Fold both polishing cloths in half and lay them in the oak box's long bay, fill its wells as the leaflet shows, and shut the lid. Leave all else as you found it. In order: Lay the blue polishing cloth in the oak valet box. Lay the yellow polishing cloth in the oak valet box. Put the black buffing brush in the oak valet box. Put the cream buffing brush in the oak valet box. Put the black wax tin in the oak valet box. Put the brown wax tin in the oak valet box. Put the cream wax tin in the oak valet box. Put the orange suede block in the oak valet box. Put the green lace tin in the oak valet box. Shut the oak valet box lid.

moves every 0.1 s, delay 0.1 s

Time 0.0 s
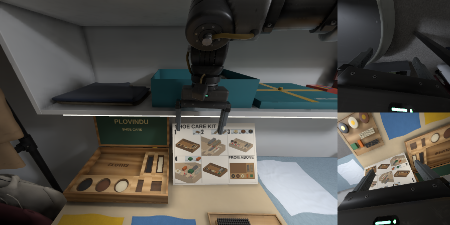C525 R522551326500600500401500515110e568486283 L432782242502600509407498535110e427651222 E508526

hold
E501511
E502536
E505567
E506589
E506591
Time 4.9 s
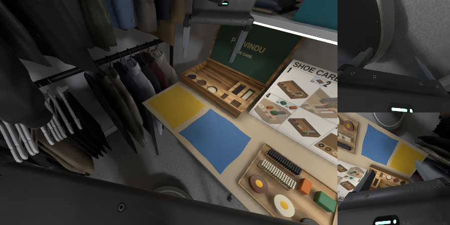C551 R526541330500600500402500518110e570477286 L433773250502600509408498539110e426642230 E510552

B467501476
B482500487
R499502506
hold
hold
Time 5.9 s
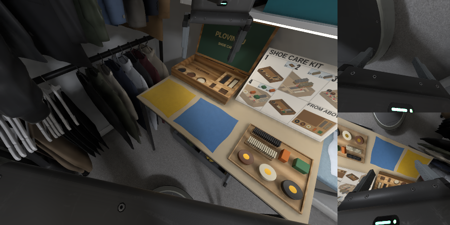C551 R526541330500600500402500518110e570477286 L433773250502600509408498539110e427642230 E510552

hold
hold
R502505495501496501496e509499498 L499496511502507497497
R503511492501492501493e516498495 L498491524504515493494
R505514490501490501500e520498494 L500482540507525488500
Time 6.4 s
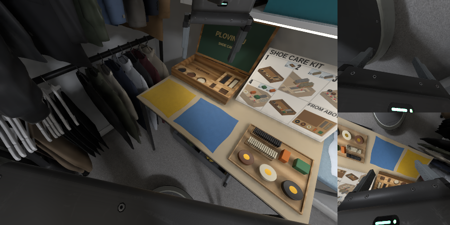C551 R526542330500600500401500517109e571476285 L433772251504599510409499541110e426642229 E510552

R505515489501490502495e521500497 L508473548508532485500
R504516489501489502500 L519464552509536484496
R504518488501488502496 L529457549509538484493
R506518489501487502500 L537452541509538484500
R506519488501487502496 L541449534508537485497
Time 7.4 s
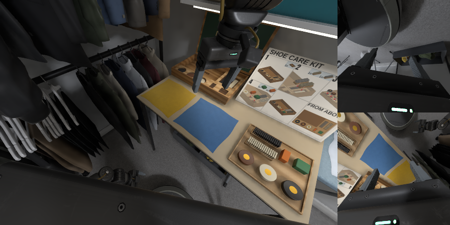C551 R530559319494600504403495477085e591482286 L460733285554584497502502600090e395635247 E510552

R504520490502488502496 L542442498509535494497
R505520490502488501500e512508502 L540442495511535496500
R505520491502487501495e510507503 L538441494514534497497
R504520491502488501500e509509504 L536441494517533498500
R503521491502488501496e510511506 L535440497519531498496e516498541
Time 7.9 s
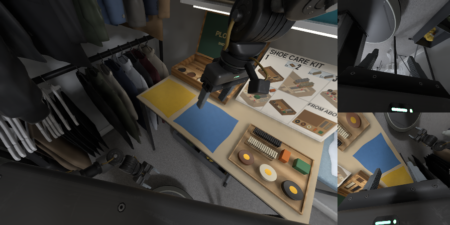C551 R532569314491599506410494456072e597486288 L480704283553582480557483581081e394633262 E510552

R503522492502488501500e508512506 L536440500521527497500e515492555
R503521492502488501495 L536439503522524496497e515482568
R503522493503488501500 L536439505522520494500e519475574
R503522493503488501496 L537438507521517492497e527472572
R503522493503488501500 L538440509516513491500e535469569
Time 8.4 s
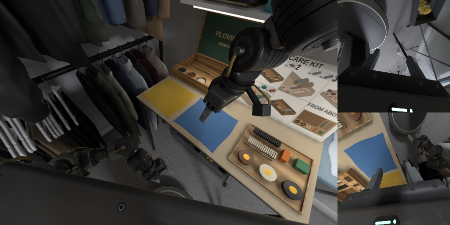C551 R534580310488599507421495438063e600492291 L497675284550586488582457538074e402628289 E510552

R503522492503487501496 L540440511512511491497e542459571
R503523493503487501500 L538444514506509494500e547446573
R503523494502488501496 L533450516501506498496e548435568
R503522495502489501500 L523458521496502505500e547423562
R502520495503490501497 L512464525493499512497e542413553
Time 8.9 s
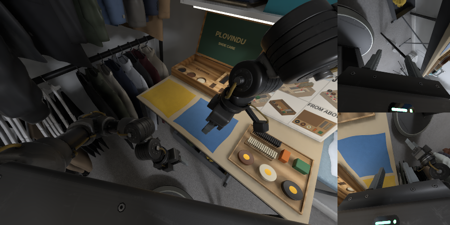C551 R535591306485598509436497423051e603499296 L515647289558581494581443515064e423605324 E510552

R502518495503491500500 L499468531492493519500e539402542
R501517495502491500500 L489469536493487524497e536394531
R500511497 L478467542496481527500e532389518
R500504499501498501500 L472463545499476528497e527391505
L467457546502471527500e522395493
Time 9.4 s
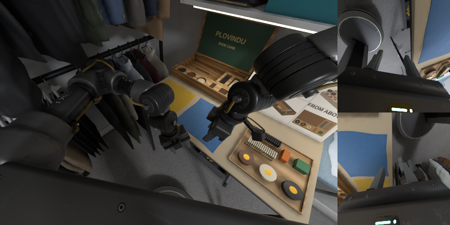C552 R536600304482598510449500414048e604506299 L514631305532594492591472532058e441558343 E510552

R500499499 L465453543505468525496e520401482
L466451539507468522500e517411475
L468452534509469518497e514426472
L474458526508473514500e511441472
L480467518507478510500e508458477
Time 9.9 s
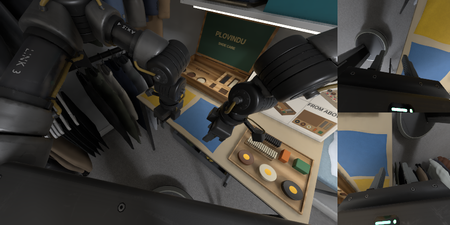C551 R536600304482598511449500414048e604506299 L497609326493600507568500574048e449512335 E510552

L489481509504487506500
L496492504
L499499501
hold
hold
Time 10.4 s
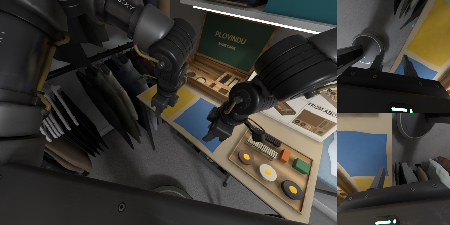C551 R536600304482598511449500414048e604506299 L492600331482598511551500586048e452501328 E510552

hold
B501500499
B509500490
B523499475
B539499459
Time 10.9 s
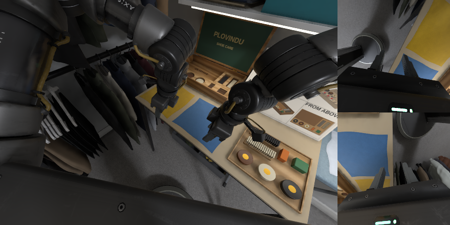C551 R536600305482598511449500414048e604506301 L492599331482598511551499586048e451501328 E510552

L505502506 B550498450
R503502505499500500500 B555498443
R502501502 L502501502 B553498443
B545498450
B532499463
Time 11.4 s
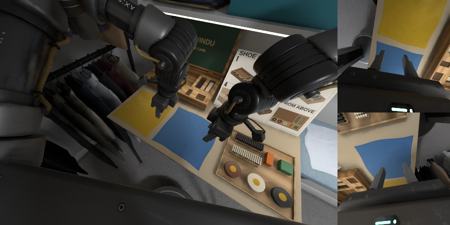C552 R536600304482598510449499414048e602506297 L492600330482598510551501586048e449501323 E510552

B516500483
L497498496
R496498497 L495499497
hold
R500500500
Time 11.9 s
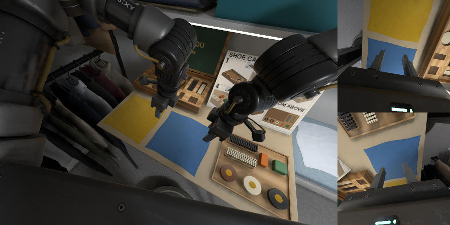C551 R536600304482598511449500414048e605506300 L492600330482598511551500586048e452501329 E510552

hold
hold
hold
hold
R499501499 L499501499
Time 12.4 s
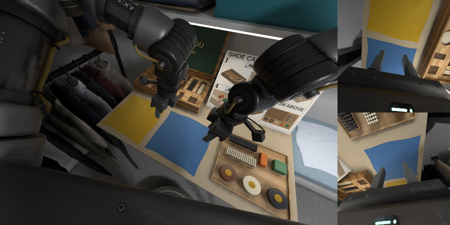C551 R536600304482598511449500414048e604506299 L492600330482598511551500586048e452501328 E510552

R501507500e500507500 L500507500e500507500
R501516501e500516500 L501516501e500516500
R500524500e500524501 L501524501e500523500
R499528500e499527502 L500528500e501527501
R500529500e499528502 L499528500e501528502
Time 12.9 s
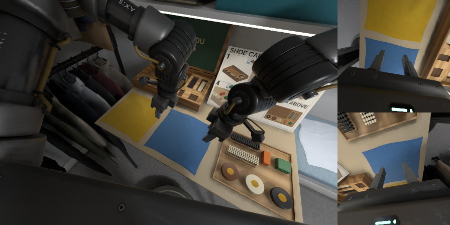C551 R536601304482598510449500414048e604505300 L492601330482598511551500586048e452500329 E510552

R500525500e500525501 L499525500e500525501
R500519500e501520498 L500519500e499520499
R500511500e501512496 L501511499e499513497
hold
hold
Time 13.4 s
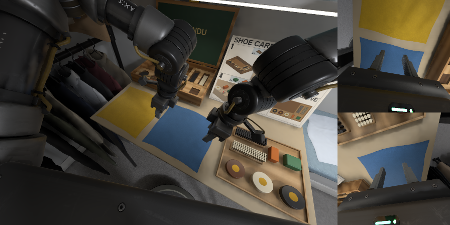C552 R536600304482598510449500414048e604506299 L492600330482598511551500586048e452501328 E510552

L499500500
hold
hold
R500509500 L500509500
R500517499 L500518500
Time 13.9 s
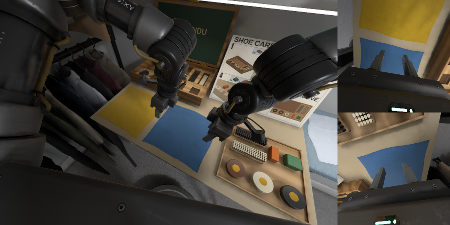C552 R536600304482598511449500414048e604506299 L492600330482598511551500586048e451501328 E510552

R500523500 L499523501
R501523501 L499523501
R501523501500499500500 L499523501
R500523500 L499523500500499500500
R500523500 L499523500
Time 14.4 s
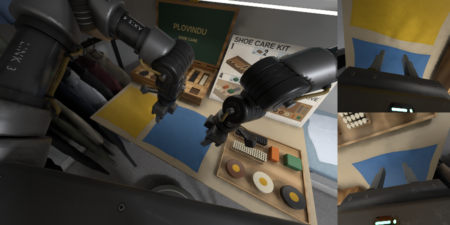C552 R536611304482598510449500414048e603515304 L492611331482598510551500586048e454509332 E510552

R500521500 L500521500
R501514500 L500514500
L500505500
hold
R500503500500500500490 L500503500499500500490
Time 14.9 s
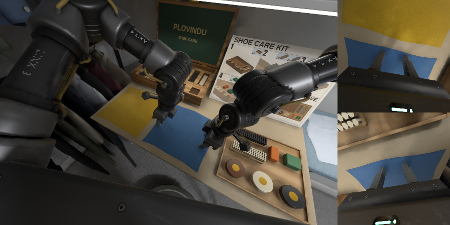C551 R536617305482598511449500414048e602522308 L492617331482598511550500587048e455515335 E510552

R500503500500500500490 L500503500499500500490
R500503500500500500490 L500503500500500500490
R500503501500500500490
R501503501500500500490 L500503501500500500490
R501503501500500500490 L500503501499500500490
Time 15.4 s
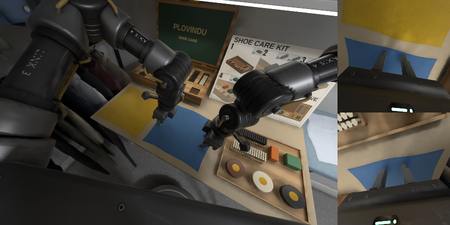C551 R536617305482598511449500414039e602522308 L492617331482598511550500587039e455515335 E510552

R500503501500500500490 L500503501499500500490
R500503501499500499490 L500503501500500500490
R500503501499500499490 L500503500500500500490
R500503501500500500490 L500503500500500500490
R500503500500499500490 L500503500500500500490
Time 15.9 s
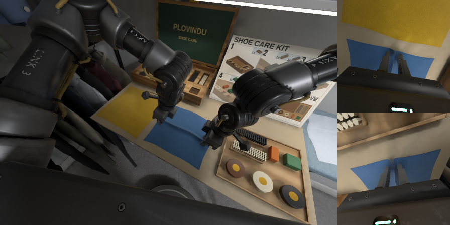C551 R536617305483598510449500414022e602522308 L492617331482598510550500587021e455515335 E510552

R500503500500500500490 L500503501500500500490
R500503500500500500493 L500503501500500500490
R500503500500500500494 L500503501499500500492
L499503501499500500494
R501503501500500500495 Le502499499
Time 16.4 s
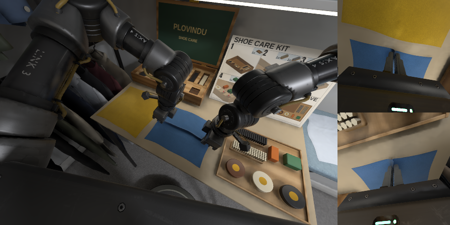C551 R536617305482598511449500414005e602522308 L492617331482598510550500586004e455515335 E510552

hold
hold
hold
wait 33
R503485505 L502486504
R505467509e510470483 L504467508
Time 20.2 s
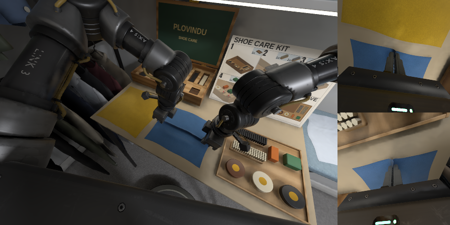C551 R536617305482598511449500414002e602522308 L492617331483598510550500587003e455514335 E510552

R505450512e514458475 L505450513501500500500
R504445513e512458473 L504445514
R501446522503500499500 L500446522503500500500
R496452533505500498500 L496452532506501499500e490462477
R489464544508501498500 L488464544509501498500e487469480
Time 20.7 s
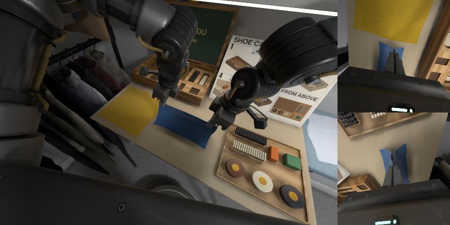C551 R538593313483598513450503414002e607505297 L493593339483598513550498586003e450499328 E510552

R483473551511501498500 L482473551511501498500e483480488
R478482556513501497500 L478482555512501497500e478495499
R477487558514501496500 L477487557513501497500e475503504
R476489559514501497500 L476489558514501497500
R477489558515501497500 L476489557514501497500
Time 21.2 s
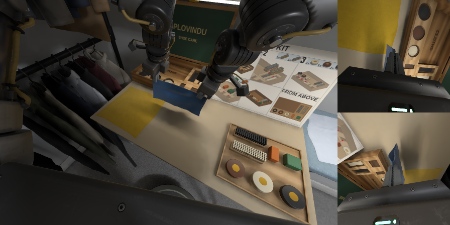C551 R529582339488594531449521417002e595497298 L484582365488594531551479583003e441491323 E510552

R478490557515501497500e463500511 L477489556514501497500
R479491558515501497500e462502511 L478490557514501497500
R482492560515502496500e463506511 L482492559515501497500e481516510
R486495562515502496500e465511512 L485495561515501496500e480526516
R491499563515502495500e467515513 L491500562515501495500e484531518
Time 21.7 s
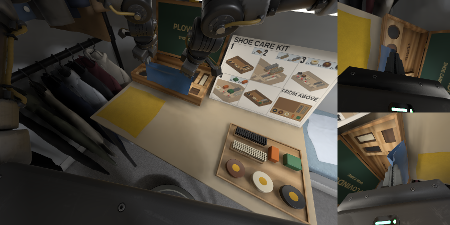C551 R519577367493585552449542425002e577498304 L474577393493585552551458575003e431495326 E510552

R496502564516502495500e470519513 L495503563515501495500e487535519
R500506562516502495500e472523513 L500505562516502495500
R504508562516502495500 L503507562516502495500
R507510561515502494500 L507509561515502495500
R510511560514502494500e480541516 L510511561514502494500
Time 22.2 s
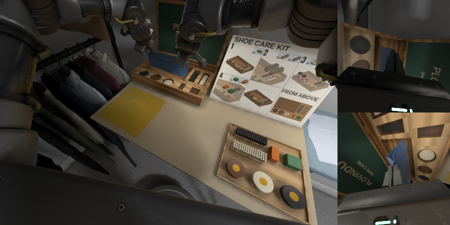C551 R518578398502570571452563439002e562508310 L473578424502570571548437561003e427511335 E510552

R514515558513502495500e486547516 L515515558513502495500
R519519555512502496500e490551515 L520518555512502495500e530547514
R522520547510502496500e492549511 L522520547509502496500e536549512
R521518537507501497500e492542508 L520518537507501497500
R514512522504501498500 L514511521
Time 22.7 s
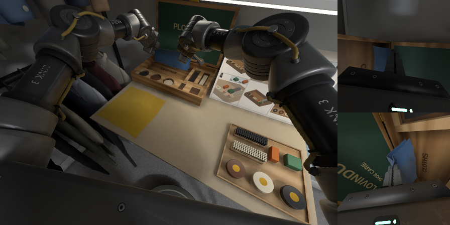C552 R526586424509556582455576453002e554530317 L480586450509557582545424548003e439531341 E510552

hold
L501500500
L500500499
hold
hold
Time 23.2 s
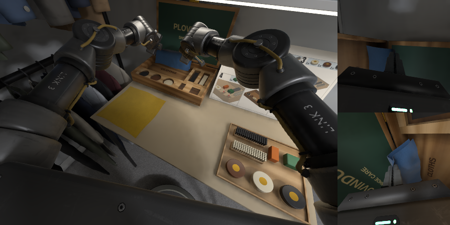C551 R528588428510554584456578455002e553537318 L483588454510554583544423545003e447538342 E510552

hold
hold
hold
hold
hold
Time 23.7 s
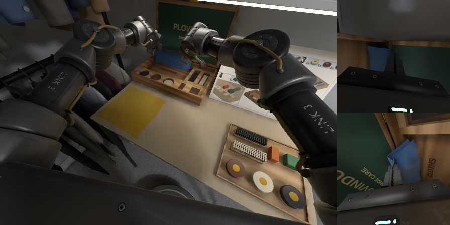C551 R528588428510554583456578455002e553537318 L483588454510554583544423545003e447539342 E510552

hold
hold
hold
hold
R498510494497499502500 L497510494497500501500
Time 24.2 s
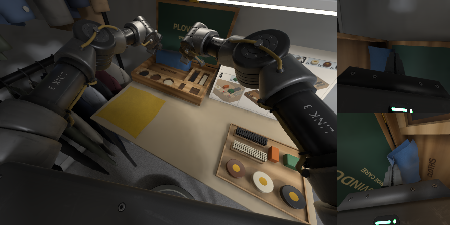C551 R528588428510554583456578455002e553537318 L483588454510554583544423546003e447539342 E510552

R495521488494499503500 L494521487494499503500
R492527483491498504500 L491526483491498505500
R490524482490498505500 L490524483490498505500
R490521482489498506500 L490521482489498505500
R490521482488498506500 L490521481489497506500
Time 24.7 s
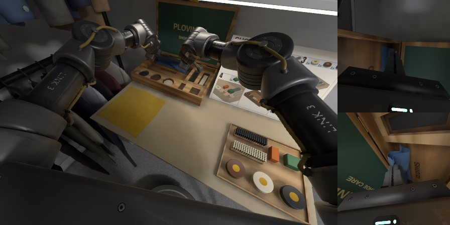C552 R525598422504564577453569445002e555538318 L480598447505565576547431555003e446539342 E510552

R491519483489498505500 L491518482489497506500
R491517483490498505500 L491517484490498505500
R492514485491498505500 L492514485491498504500
R492513485491498504500 L492513485491498504500
R492512486491498504500 L492512486492498505500
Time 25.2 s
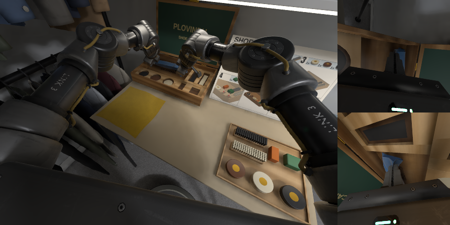C551 R520606414496576564449554433002e557540319 L475606439496576564550446568003e448540342 E510552

R492511486492498504500 L492512486492498505500
R493511486492498504500 L493512486492498504500
R494510487492498504500 L493510487492498504500
R496506491 L495506491
R498502496
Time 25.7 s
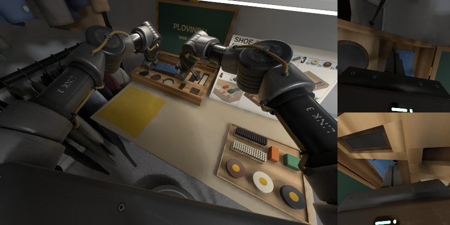C551 R517612407488584553448541425002e557542319 L472612433488584553551459575003e453542341 E510552

hold
L500500500
hold
hold
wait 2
R500500500500500500516 L500500500499500500515
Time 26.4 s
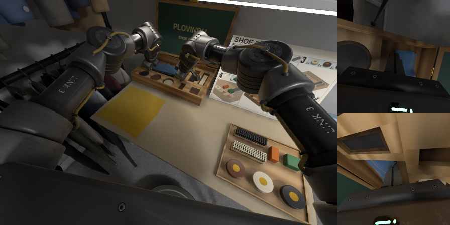C551 R517612407488584553448540424002e557542319 L471612432488584553551460576003e453542341 E510552

hold
hold
hold
hold
hold
R500492495 L500492496
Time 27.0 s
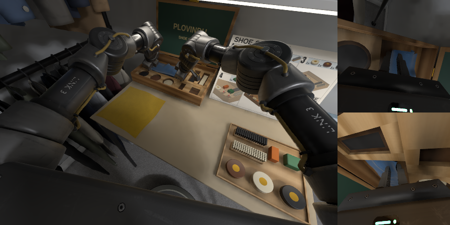C551 R517612407488584553448540424018e557542319 L471612432488584552551460576018e455543341 E510552

R501480489e513479499 L501480489
R501468480499500501500 L500468479
R499464469 L499463469499500501500
R498464461497499501500 L497464462498500502500
R495468456496499502500 L496468457496499502500
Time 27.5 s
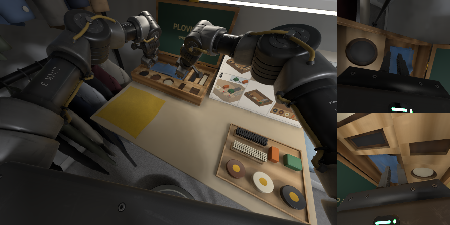C552 R517602400487584552448539424018e565532318 L471602425488584552552461576018e445531341 E510552

R490475454494499503504 L490475454495499504504
R482484452494499504500e511482494 L482483452494498505500e478467489
R473493452493498504509 L474494452494498507509e481468488
R466503453492498505500 L467503453494497508500e484471488
R463509457491498505506 L464510456493497509506e486479490
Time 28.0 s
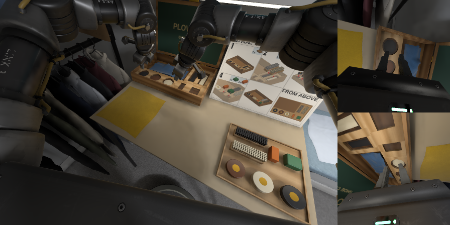C551 R510591378482587545448530420027e574522315 L465591403481586546553469579027e432515336 E510552

R461514459491498505500 L462514459493497509500e489482491
R460514460492498505505 L461515460493497510506e489488493
R461515460492498505500 L461515459494497510500e489492495
R461514460492498506506 L462515458494497510505e491495496
R461514459492498506500 L462515459494497510500e492495496
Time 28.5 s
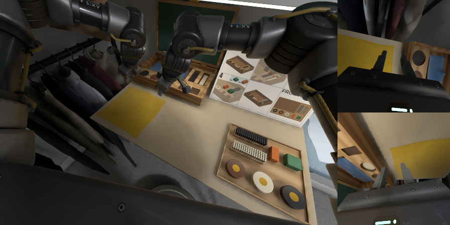C552 R491597357473591532448515416038e567525316 L447597383465586537553485584039e425507332 E510552

R464513463492499505504 L465513462494497509504e495496497
R469511468493499504500 L469511467495497508500e496498498
R477508477495499503500 L477509476496498506500
R489504488 L489505488
hold
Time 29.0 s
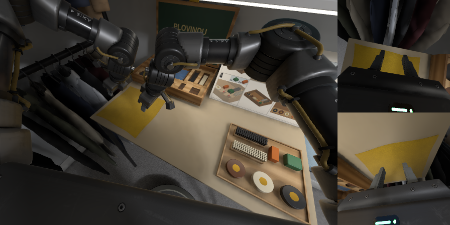C551 R475603341466592521449501414048e558531318 L431603366453583529551499586048e422505331 E510552

hold
hold
R501509500 L500509500
R501518500 L499518500
R502524500 L499524501
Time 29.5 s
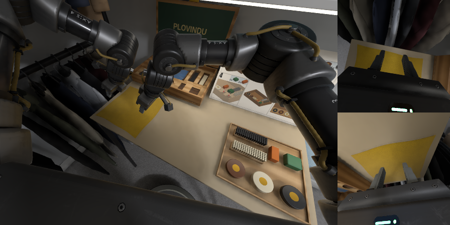C551 R474604340465591521450500414048e558532318 L430604365452583528551500586048e422506332 E510552

R502524500 L500524501
R503525499 L500523501
R502522499 L500521500
R501514499 L500514500
hold
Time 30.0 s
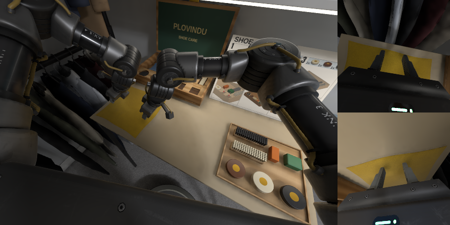C551 R475616340465591520450500414048e558541319 L430615365452583528550500586048e423515336 E510552

R500503500500500500490 L499503500500500500490
R500503500500500500490 L499503500500500500490
R500503500500500500490 L500503500500500500490
R501503501500500500490 L500503501499500499490
R501503501499500499490 L500503501499500499490
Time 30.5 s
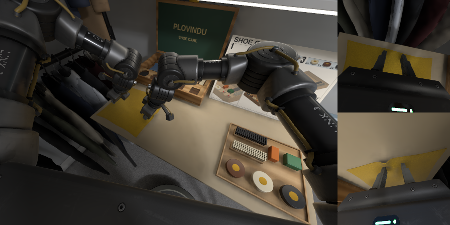C551 R475617340464591521450500414039e559542320 L430616366451582529550500586039e424516337 E510552

R501503501499500499490 L500503501500500499490
R500503501500500499490 L500503501500500500490
R500503501500500500490 L500503501500500500490
R500503500500500500490 L500503501499500500490
R501503501500500499490 L499503500499500500494
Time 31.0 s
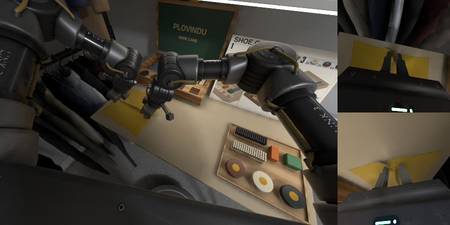C551 R475617340464591521450500414026e559542320 L430616366451583529550500586013e424516337 E510552

R501503501500500499490 L499503500499500500494
R501503501500500499492
R501503501499500499494
hold
L499503500500500499490
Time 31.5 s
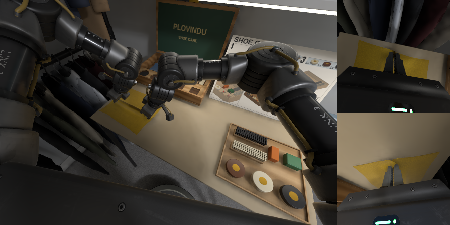C551 R475617340464591521450500414005e559542320 L430616366451583528550500586005e424516337 E510552

R501503501500500500500
hold
hold
hold
hold
hold
